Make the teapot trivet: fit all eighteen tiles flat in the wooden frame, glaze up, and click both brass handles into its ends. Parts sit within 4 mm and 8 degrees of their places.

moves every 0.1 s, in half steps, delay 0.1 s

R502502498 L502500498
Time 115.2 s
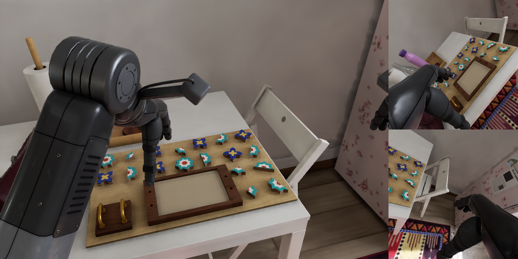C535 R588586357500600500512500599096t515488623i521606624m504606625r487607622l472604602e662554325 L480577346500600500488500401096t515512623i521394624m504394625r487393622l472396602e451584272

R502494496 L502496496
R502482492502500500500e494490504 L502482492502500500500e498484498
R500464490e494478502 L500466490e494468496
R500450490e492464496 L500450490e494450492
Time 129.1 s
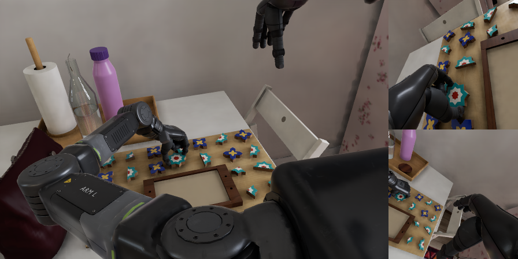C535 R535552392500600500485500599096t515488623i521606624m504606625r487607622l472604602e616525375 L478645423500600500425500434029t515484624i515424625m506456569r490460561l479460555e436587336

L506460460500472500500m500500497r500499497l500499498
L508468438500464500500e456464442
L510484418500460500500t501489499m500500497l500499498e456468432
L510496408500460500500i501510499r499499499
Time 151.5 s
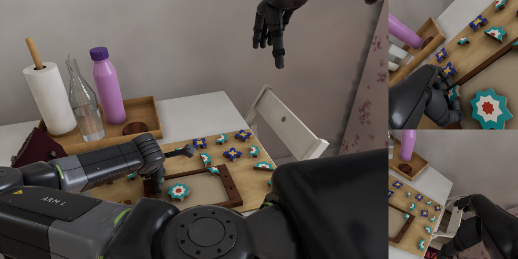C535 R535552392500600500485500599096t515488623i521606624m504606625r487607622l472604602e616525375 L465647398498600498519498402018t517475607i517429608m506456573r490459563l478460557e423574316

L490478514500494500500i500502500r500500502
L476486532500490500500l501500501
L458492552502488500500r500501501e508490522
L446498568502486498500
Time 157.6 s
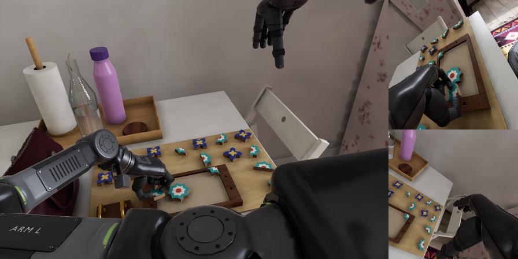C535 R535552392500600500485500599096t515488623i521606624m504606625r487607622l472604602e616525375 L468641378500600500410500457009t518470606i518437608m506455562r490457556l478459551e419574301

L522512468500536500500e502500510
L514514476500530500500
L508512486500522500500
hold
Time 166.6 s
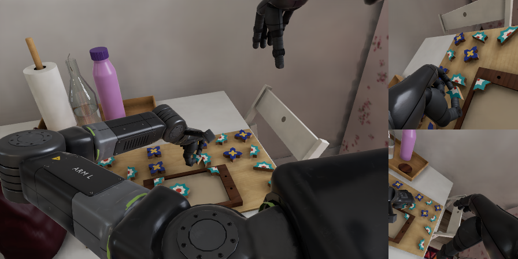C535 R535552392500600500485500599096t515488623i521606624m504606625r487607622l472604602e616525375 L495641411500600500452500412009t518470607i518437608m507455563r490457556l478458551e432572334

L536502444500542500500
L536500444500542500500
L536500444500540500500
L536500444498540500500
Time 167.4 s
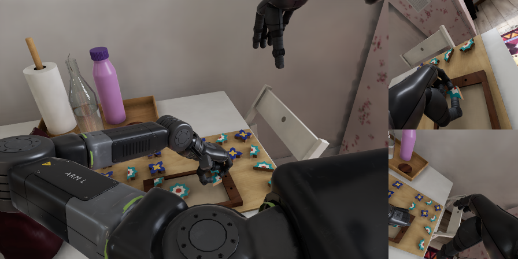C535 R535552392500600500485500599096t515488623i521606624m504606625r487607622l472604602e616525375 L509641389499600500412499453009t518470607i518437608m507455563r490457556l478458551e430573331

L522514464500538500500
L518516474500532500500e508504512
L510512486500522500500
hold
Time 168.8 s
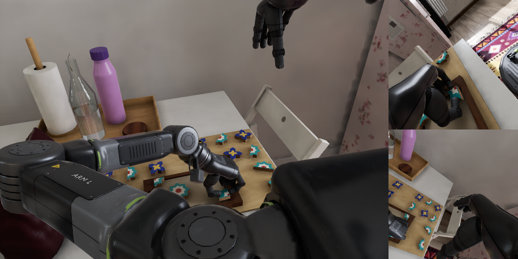C535 R535552392500600500485500599096t515488623i521606624m504606625r487607622l472604602e615525375 L512647383500600499402500479009t518470607i518437608m507455563r490457556l478458551e432576333

L504508498
L504506498
hold
hold
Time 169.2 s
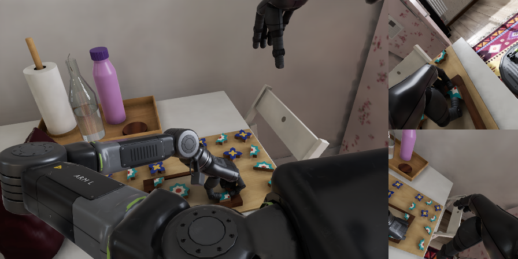C535 R535552392500600500485500599096t515488623i521606624m504606625r487607622l472604602e615525375 L513648383500600499402500479009t518470607i518438608m507455563r490457556l478458551e432577334

hold
Lt500498499i501503499
Lt501500500i500501500
Lt500501500i500499500
Lt500502500i500498500
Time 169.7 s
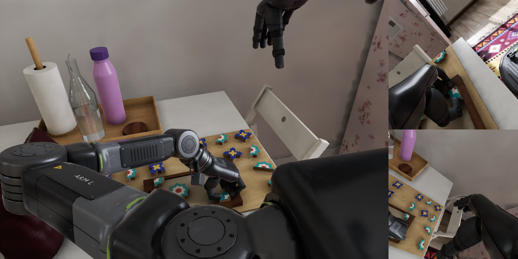C535 R535552392500600500485500599096t515488623i521606624m504606625r487607622l472604602e616525375 L513648383500600499402500479010t518471607i518437608m507455563r490457556l478458551e432577334

Lt500503500i500497500
Lt499503500i499497500
Lt499504500i499495500m500501504r500502503l501502502
Lt499502500m500502507r500503504l500501503
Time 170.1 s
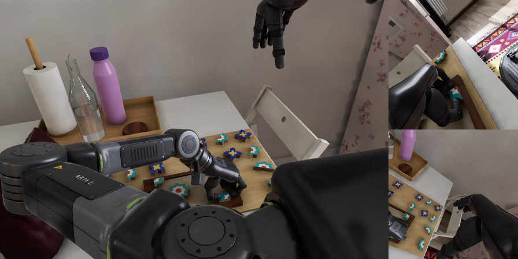C535 R535552392500600500485500599096t515488623i521606624m504606625r487607622l472604602e616525375 L513648383500600499402500479016t517475607i517433608m507455564r490458557l478459551e432577334

Lm500502507r500500505l500502506
Li500498500m500500506r500501504l500501504
L502496500i500499499m500500504r500500502
L502484498m500500503r500500502l501500502
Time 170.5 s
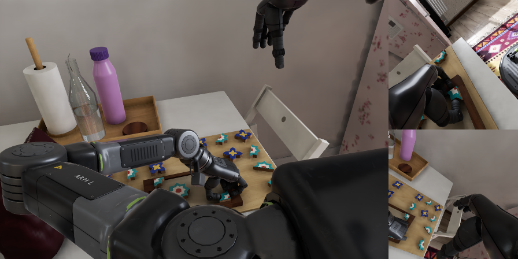C535 R535552392500600500485500599096t515488623i521606624m504606625r487607622l472604602e616525375 L513648383500600499402500479017t517476607i517430608m507457572r490460562l478461557e432577334

L508476502500496500500i500501500r500500502
L520476506500490500500r500501503
L544484514500482500500r500500502l500500502
L574494524500476500500r500500502e538480554
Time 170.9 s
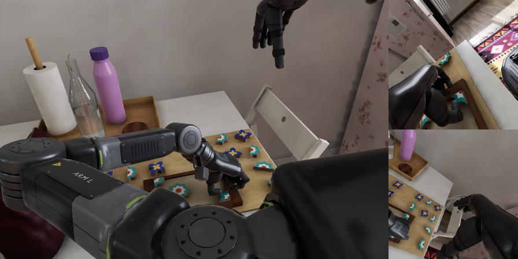C535 R535552392500600500485500599096t515488623i521606624m504606625r487607622l472604602e615525375 L517644384500600499404500473017t517476607i517431608m507457574r490460565l479461559e434575336

L598500534500474500500e560484574
L608500538502472502500
L604504536502472502500
L592510530502472500500
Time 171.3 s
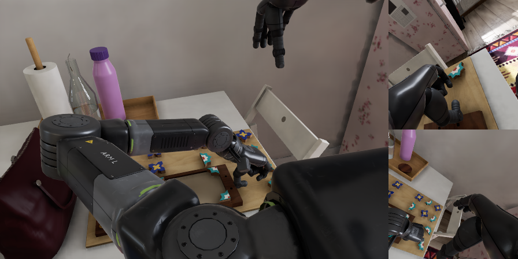C535 R536552392500600500485500599096t515488623i521606624m504606625r487607622l472604602e616525375 L536644392500600499410499456017t517475607i517431608m507457574r490460566l478461560e447573351

L572516522502474500500
L550518516502478500500
L526516508502486500500
L510508504
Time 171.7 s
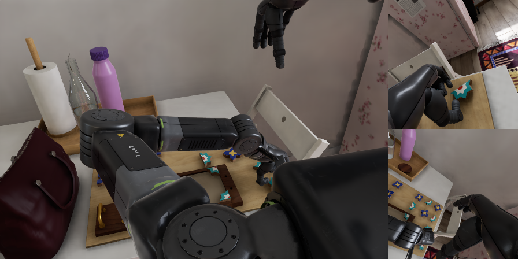C535 R536552392500600500485500599096t515488623i521606624m504606625r487607622l472604602e615525375 L547646395499600499417499444017t517475607i517431608m507457574r490460566l479461560e455576357

L502504500500498500500
hold
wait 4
L500502496
hold
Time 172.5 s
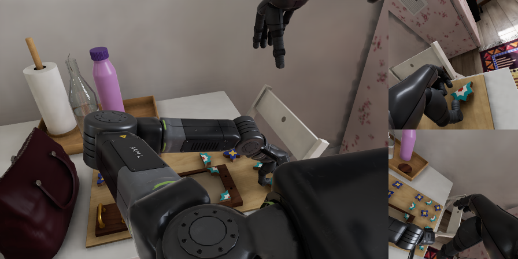C535 R536552392500600500485500599096t515488623i521606624m504606625r487607622l472604602e615525375 L548647396500600500418499442017t517475607i517431608m507457574r490460566l479461560e456578357

L500502498
hold
hold
L500510498
L500520500
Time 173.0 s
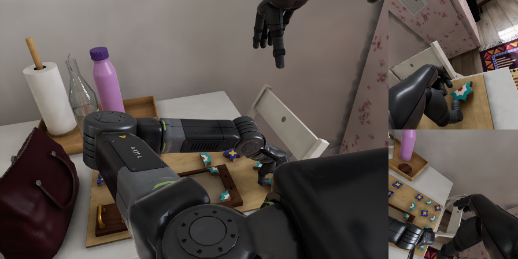C535 R536552392500600500485500599096t515488623i521606624m504606625r487607622l472604602e615525375 L547647396500600500418499442017t517475607i517431608m507457574r490460566l479461560e456578357

L500526500
L502520500
L502512498
hold
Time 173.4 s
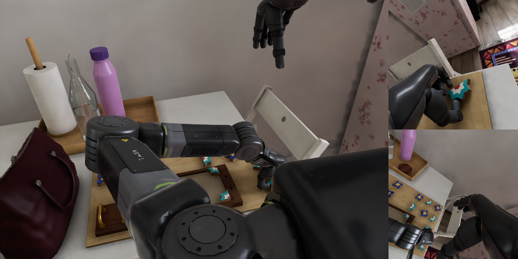C535 R535552392500600500485500599096t515488623i521606624m504606625r487607622l472604602e615525375 L547651396500600499418499442017t517475607i517431608m507457574r490460566l479461560e457581357

L500502498
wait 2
Lt501495500i501505500
hold
Li500505500
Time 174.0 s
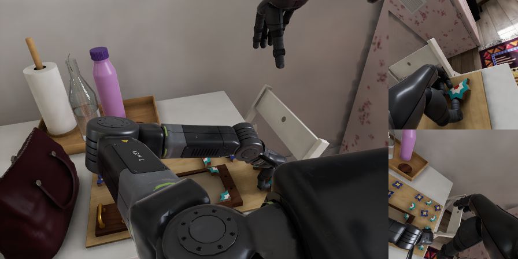C535 R535552392500600500485500599096t515488623i521606624m504606625r487607622l472604602e615525375 L547651396500600499418499442011t518472607i518435608m507457574r490460566l479461560e457581357

Li500505500
Lt499503499i500503500
Lt500500498i501502498r500500499l500500499
Lt500496497i501504497m500500497r500500497l500500497
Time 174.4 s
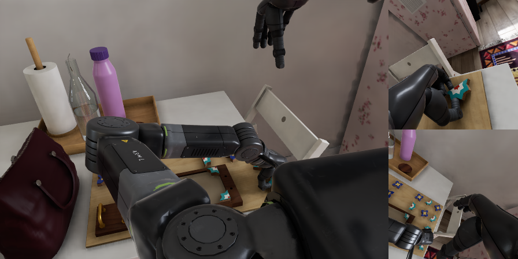C535 R536552392500600500485500599096t515488623i521606624m504606625r487607622l472604602e615525375 L547651396500600499418499442011t517473606i518438608m507457574r490460566l478461560e457581357

Lt501492497i501505497l501500497
L502496498t500494498m500500497r500500497
L502488498t500493498i501508497m500500497r500500497l501499498
L498476498m500500497l501500498e496476502
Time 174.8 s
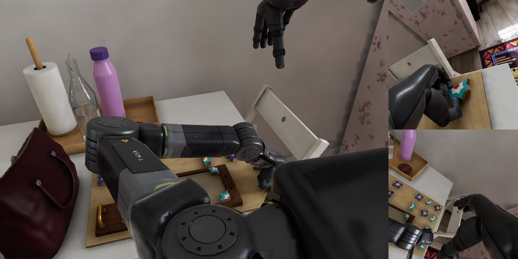C535 R535552392500600500485500599096t515488623i521606624m504606625r487607622l472604602e615525375 L547651396500600500418499442008t518470606i518437607m507457570r490460563l479461557e457581357

L492468500500504500500m500500497r500500497l500500498e490468498
L480462500500510500500m500500497l500500498e480462492
L460460502500516500500m500500497r500499497l500500498e466460480
L436470504500520500500e452466468
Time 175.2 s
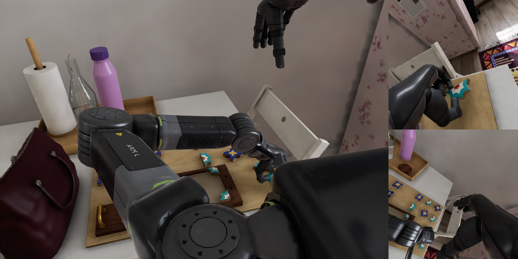C535 R536552392500600500485500599096t515488623i521606624m504606625r487607622l472604602e615525375 L545644396500600500416500446008t518470606i518437608m507457566r490460559l479460554e455576356

L414484506500522500500m500499498r500499498l500499498e444480456
L402496506500524500500e440498448
L398500506500524500500e444508446
L404506504500524500500m500499499r499499499l500499499e454516452
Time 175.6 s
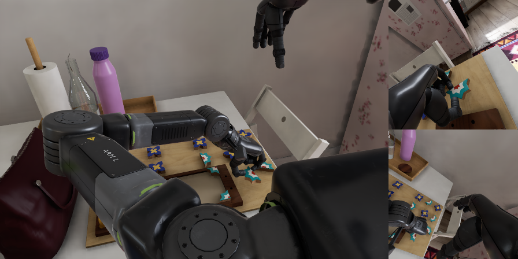C535 R535552392500600500485500599096t515488623i521606624m504606625r487607622l472604602e615525375 L524641397500600500408500461008t518470606i518437608m507456564r490459557l478459552e441572346

L418510504500524500500e466518462
L436514504498522500500
L458512502500518500500
L478510500500514500500
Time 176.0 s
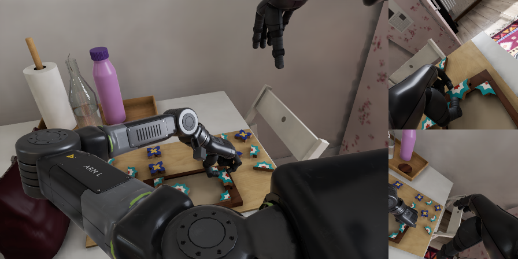C535 R535552392500600500485500599096t515488623i521606624m504606625r487607622l472604602e615526375 L510643398501600500403501475009t518470606i518437608m507455563r490458556l478458551e436576339

L492506498
L500502500
L502502500500500502500
hold
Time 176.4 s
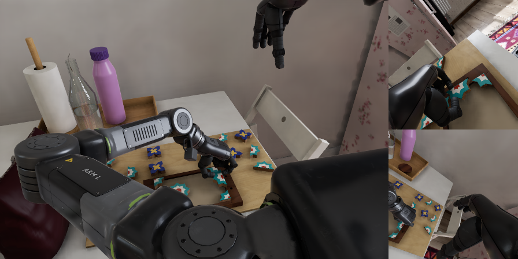C535 R535552392500600500485500599096t515488623i521606624m504606625r487607622l472604602e615525375 L509643398501600500402501478009t518470606i518437608m507455563r490458556l478458551e436577339

hold
L500506500498500500500
L498514500496500498500
L500518500
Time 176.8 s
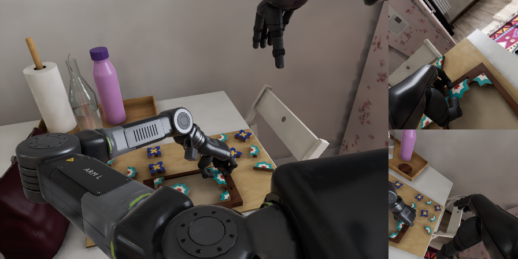C535 R535552392500600500485500599096t515488623i521606624m504606625r487607622l472604602e615525375 L509644399500600499402500478009t518470606i518437608m507455563r490458556l478458551e437577340

L502518498
L502516498
L502512498
L504508500
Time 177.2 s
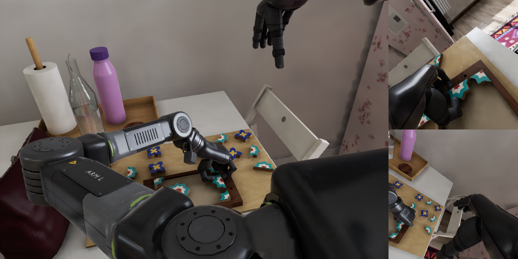C535 R535552392500600500485500599096t515488623i521606624m504606625r487607622l472604602e615525375 L509647399501600498402501478009t518470606i518437608m507455563r490458556l478458551e437579340

L504506500
hold
hold
hold
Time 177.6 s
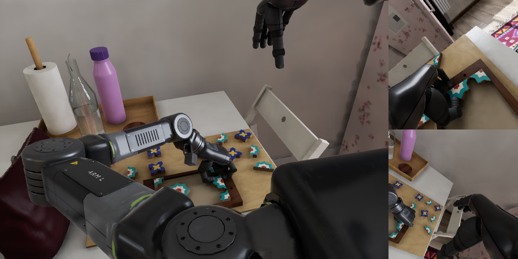C535 R535552392500600500485500599096t515488623i521606624m504606625r487607622l472604602e615525375 L509648399501600498402501478009t518470606i518437608m507455563r490458556l478458551e437580340

hold
hold
hold
L502500498
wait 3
Lt500497499i501505498
Lt499500500i500501500
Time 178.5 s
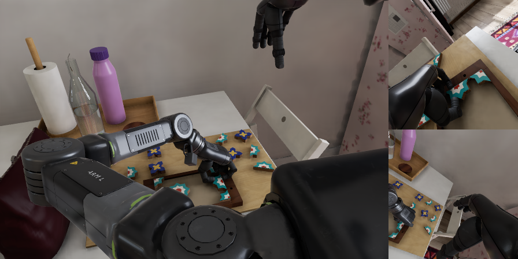C535 R535552392500600500485500599096t515488623i521606624m504606625r487607622l472604602e615525375 L509648399501600498402501478009t518470607i518437608m507455563r490458556l478458551e437580340

Lt500501500i500499500
Lt500502500i500498500
Lt500503500i500498499
Lt500503501i500497500
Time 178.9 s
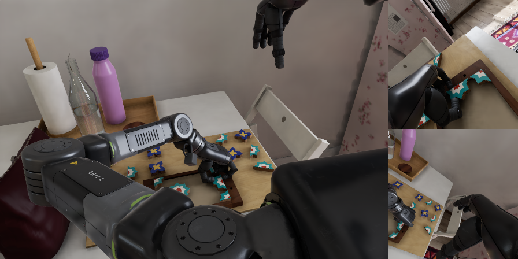C535 R535552392500600500485500599096t515488623i521606624m504606625r487607622l472604602e615525375 L509648399501600498402501478012t517472607i518435608m507455563r490458556l478458551e437580340

Lt500503500i500496500m500501502r500501501l500501501
Li499497500m500501505r500500503l500500503
Lm500502507r500501504l500501504
Lm500501507r500501507l501503504
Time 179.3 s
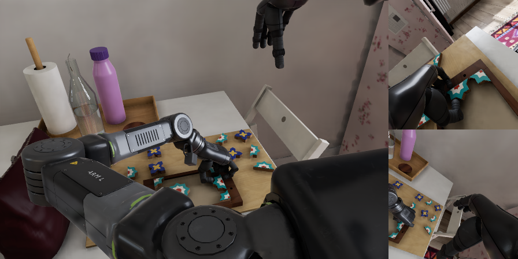C535 R535552392500600500485500599096t515488623i521606624m504606625r487607622l472604602e615525375 L509648399501600498402501478016t518475607i517432608m507456567r490459558l478459553e437580340

L502496498m500500505l501502504
L502484498m500499503r500500504l501501504
L500476506500498500500m500500502r500500502l501500502
L496476518l500500502
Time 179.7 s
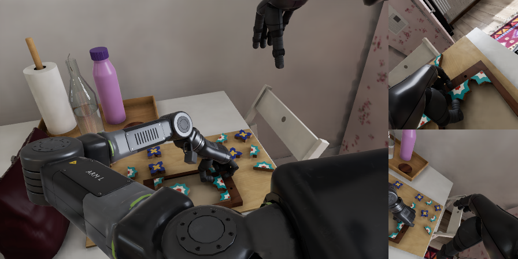C535 R535552392500600500485500599096t515488623i521606624m504606625r487607622l472604602e615525375 L509645399501600498402501478016t518475607i517431608m507456573r490460565l479461559e437579340

L490484542500496502500r500500501e514488518
L482492570502496502500e528496532
L476502584e538506538
L476512584502498500500e542514540
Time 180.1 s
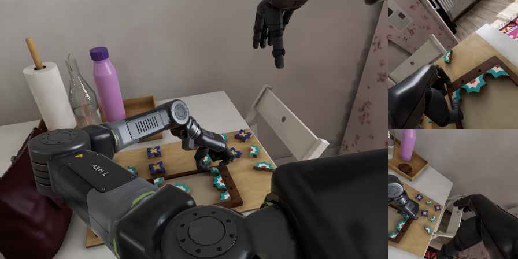C535 R535552392500600500485500599096t515488623i521606624m504606625r487607622l472604602e615525375 L505643411501600498403500476016t518475607i517431608m507457574r490460566l478461560e442579345

L482518566502496502500
L488518546504496502500
L494514524
hold
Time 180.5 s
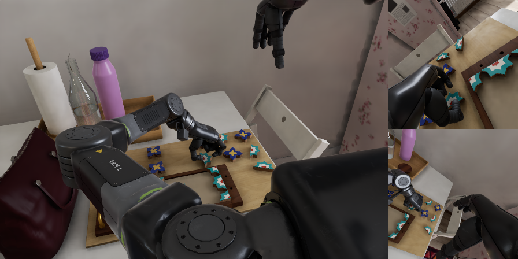C535 R535552392500600500485500599096t515488623i521606624m504606625r487607622l472604602e615525375 L502647422500600499403500474016t518475607i517431608m507457574r490460566l478461560e448582350

hold
hold
L500510500
L500520500
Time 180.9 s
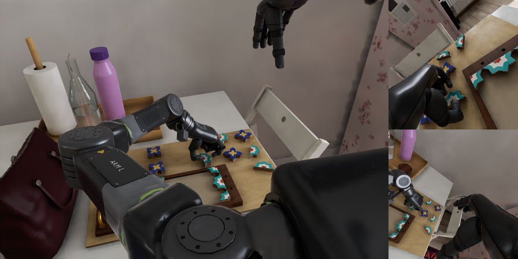C535 R535552392500600500485500599096t515488623i521606624m504606625r487607622l472604602e615525375 L502647422500600500403500474016t518475607i517431608m507457574r490460566l478461560e448582350

L500524498
L502520498
hold
hold
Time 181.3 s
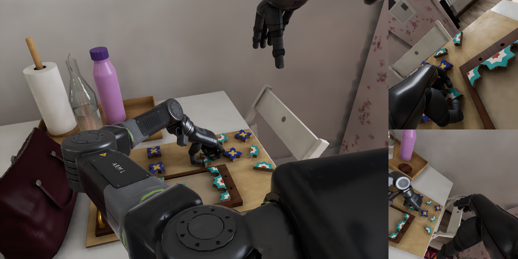C535 R535552392500600500485500599096t515488623i521606624m504606625r487607622l472604602e615525375 L502651422500600500403500474016t518475607i517431608m507457574r490460566l478461560e448584350

hold
Lt500497500i501503500
Lt500495500i501505500
Li501505500
Lt500497500i500505500
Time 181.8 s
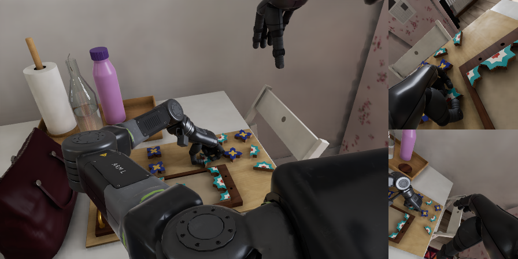C535 R535552392500600500485500599096t515488623i521606624m504606625r487607622l472604602e615525375 L502651422500600500403500474011t518472607i518435608m507457574r490460566l478461560e449584350

Lt500499500i500505500
Lt500501499i500502499l501500499
Lt500497497i501504497m500500497r500500497l501499498
Lt500493496i501506496l501500497
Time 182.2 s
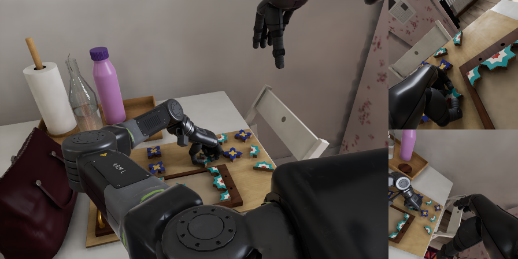C535 R535552392500600500485500599096t515488623i521606624m504606625r487607622l472604602e615525375 L502651422500600500403500474010t517472607i518438608m507457574r490460566l479461559e449584350

Lm500500497r500500497l501500497
L502492498t501493498i502509497m500500497r500500497l501500497
L502482498m500500497r500500497
L502470498500496500500t500493497m500500497r500500497l500500498
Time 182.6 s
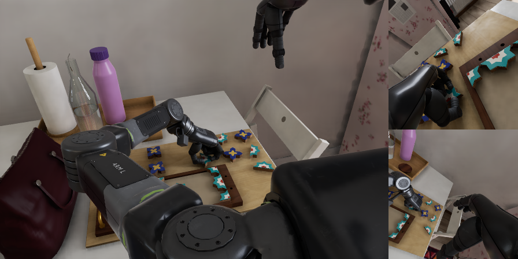C535 R535552392500600500485500599096t515488623i521606624m504606625r487607622l472604602e615525375 L502650422500600500403500474008t518470606i518438608m507457569r490460562l479461555e448584350

L502466494500490500500m500500497r500500497l500500498
L502462486500478502500
L500464476500466502500m500500497r500499497l500499498e464456474
L502474466500460500500e460454466
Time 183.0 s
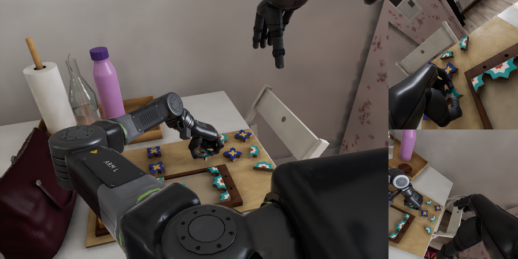C535 R535552392500600500485500599096t515488623i521606624m504606625r487607622l472604602e615525375 L502642420499600500408499461008t518470607i519438608m507457566r490460558l479460553e443577347

L502490458500460500500
L502498454500460500500m500499499r500499499l500499499
L502500454500460500500
L504500454500460500500
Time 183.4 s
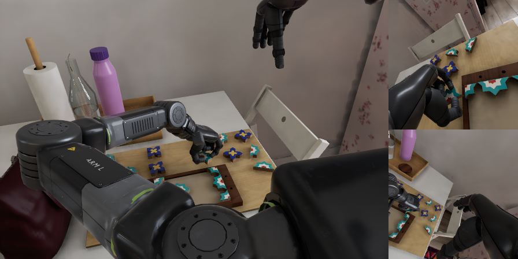C535 R535552392500600500485500599096t515488623i521606624m504606625r487607622l472604602e615525375 L502641411499600500423499437008t518470607i519438609m507456564r490458557l478459551e436570340

L504502454500460500500i501509495m500499499r499499499l500499500
L504502454500460500500e484476478
L502500454500460500500
L504500456500460500500
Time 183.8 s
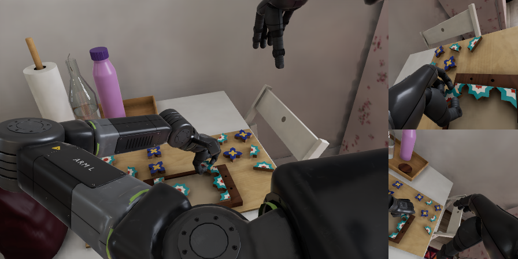C535 R535552392500600500485500599096t515488623i521606624m504606625r487607622l472604602e615526375 L502641402499600500442500418009t518470607i518438608m507455563r489458556l478458551e432566334

L502500456500460500500
L502502456500460500500
L502502456500460500500
L504502456500458500500
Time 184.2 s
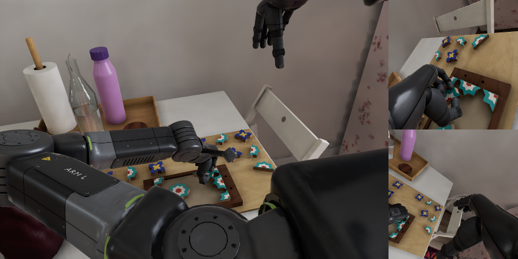C535 R535552392500600500485500599096t515488623i521606624m504606625r487607622l472604602e615526375 L502641393500600500467500405009t518470607i518438608m507455563r489458556l478458551e430570330

L504500456500460500500
L504500456500460500500
L502502456498460500500e508506510
L502508460498460500500
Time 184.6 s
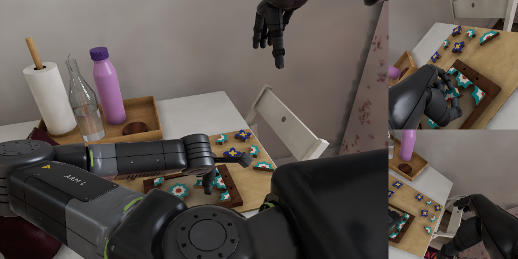C535 R535552392500600500485500599096t515488623i521606624m504606625r487607622l472604602e615526375 L502640386500600500492500400009t518470607i518438608m507455563r489458556l478458551e430573330

L502512466500462502500
L502514474500466502500
L504512484500474502500
L502508492500484500500
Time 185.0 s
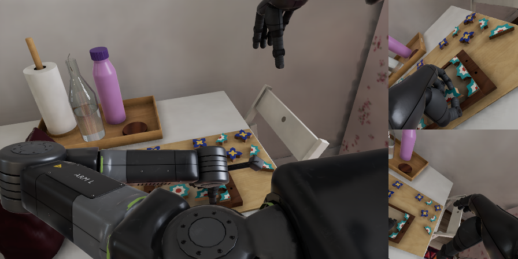C535 R535552392500600500485500599096t515488623i521606624m504606625r487607622l472604602e616525375 L502643380500600500519500402009t518470607i518438608m507455563r489458556l478458551e433577334

hold
hold
hold
L502508500500500504500
L502514500500498508500
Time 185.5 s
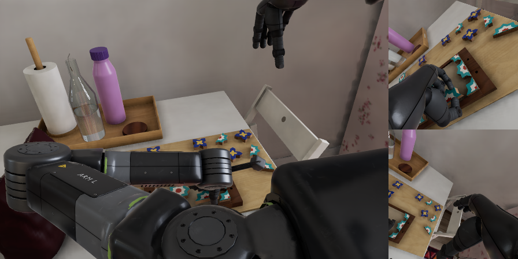C535 R535552392500600500485500599096t515488623i521606624m504606625r487607622l472604602e615525375 L502643379500600500522500402009t518470607i518438608m507455563r489458556l478458551e434578335

L502520500
L502518500
L500516498
L502512496
